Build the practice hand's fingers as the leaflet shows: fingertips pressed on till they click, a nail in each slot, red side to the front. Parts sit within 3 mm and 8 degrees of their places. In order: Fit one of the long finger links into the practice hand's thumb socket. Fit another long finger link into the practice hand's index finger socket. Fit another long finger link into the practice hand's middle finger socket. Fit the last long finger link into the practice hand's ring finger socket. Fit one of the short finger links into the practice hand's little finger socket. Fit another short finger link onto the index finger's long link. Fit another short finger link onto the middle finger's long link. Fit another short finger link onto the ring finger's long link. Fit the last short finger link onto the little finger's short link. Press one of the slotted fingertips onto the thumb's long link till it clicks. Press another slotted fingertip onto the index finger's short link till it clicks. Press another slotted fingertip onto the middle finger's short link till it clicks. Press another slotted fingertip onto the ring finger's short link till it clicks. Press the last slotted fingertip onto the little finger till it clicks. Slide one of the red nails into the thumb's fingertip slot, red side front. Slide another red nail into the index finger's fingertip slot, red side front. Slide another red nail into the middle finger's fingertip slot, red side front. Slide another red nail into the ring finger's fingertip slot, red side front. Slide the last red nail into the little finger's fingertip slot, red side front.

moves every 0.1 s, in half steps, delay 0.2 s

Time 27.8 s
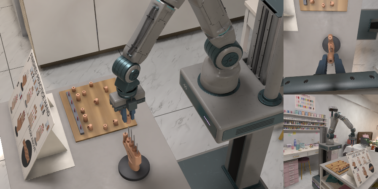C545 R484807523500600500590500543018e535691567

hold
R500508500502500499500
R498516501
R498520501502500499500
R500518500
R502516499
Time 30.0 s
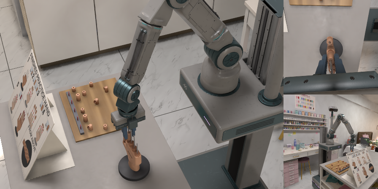C545 R484829523500600502590499543028e521699560

R500492500
R499478498498500501500
R498454501
R496426506498500501500
R484412519
R464416540
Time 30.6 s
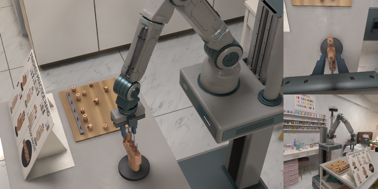C545 R484824523500600501590500543028e524697562

R443446563
R426486577e476506538
R423526581
R426554577
R433568572
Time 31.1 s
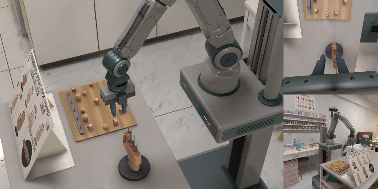C545 R473809534500600500590500543028e529692571

R437576568
R439580567
R441582566
R440582564
R440582564
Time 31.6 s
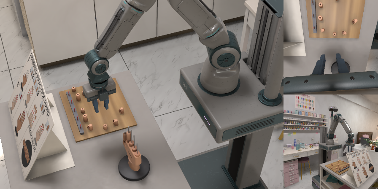C545 R456825553500600500590500543028e512703577

R443578563e437566535
R446574559
R456558548
R472538529
R485518516
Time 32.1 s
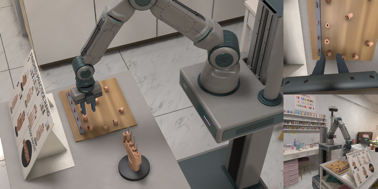C545 R442846569500600500590500543028e495719585

R493510508
hold
hold
R500498500
hold
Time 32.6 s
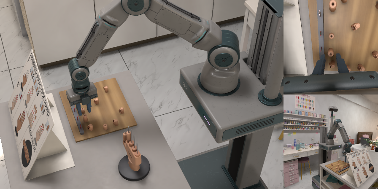C545 R437852574500600500590500543028e491725587

hold
R500510500
R500520500
R500532500
R500538500
R502534499
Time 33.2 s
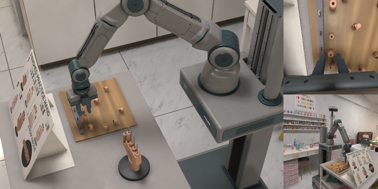C545 R437854574500600500590500543028e490726587

R502524499
R500512500
R500506500
hold
R500502500
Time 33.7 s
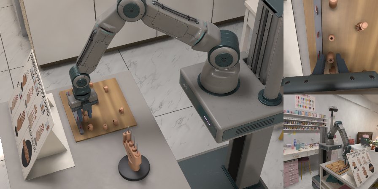C545 R438861574500600500590500544028e487730586

hold
hold
R500500500500502500484
hold
R500500500500500500500
hold
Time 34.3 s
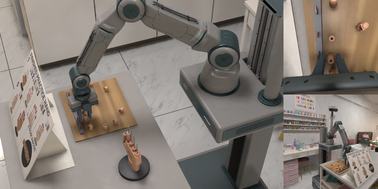C545 R437861574500600500590500543023e487731586

R501498502
R501486502
R502468499500500500490
R504440494
R510418489
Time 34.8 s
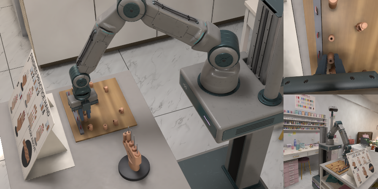C545 R437859574500600500590500543018e488730586

R519406480e549434501
R529406468
R539412457
R547418444
R552424442
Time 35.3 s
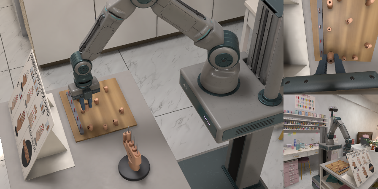C545 R443836567500600500590500543018e501713584

R552426442
R552426442
R553426439
R555430438
R558438437
